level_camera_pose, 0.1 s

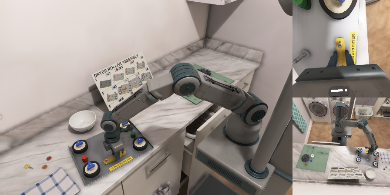R -175 794 626, -1 100 0, 56 1 -83, 25. Base. Camera 821, -2 59 81, 100 4 0
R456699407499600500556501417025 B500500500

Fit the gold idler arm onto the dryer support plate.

R456699406499600500556500417040
